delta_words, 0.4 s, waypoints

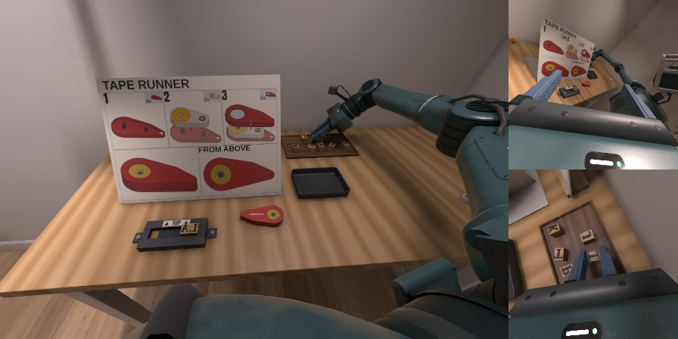R 221 362 594, -64 76 9, 15 0 99, 23. L -421 66 43, 73 11 68, 65 -44 -62, 110. Base. Head -19 42. Camera 394, 0 67 75, 100 0 0

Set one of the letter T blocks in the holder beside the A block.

R left 32 up 131 near 48 cw 2 close 8 L right 0 B500500500
